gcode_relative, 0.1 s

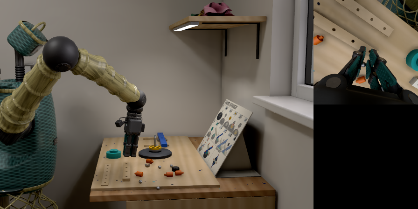R 561 -159 75, -13 -6 -99, -34 94 -1, 13. Camera 697 -1839 519, -1 99 -14, 100 1 -1

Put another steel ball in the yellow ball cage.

G91 G1 X8.1 Y21.6 Z2.5 A0.3 B-0.8 C0.1 S9.9
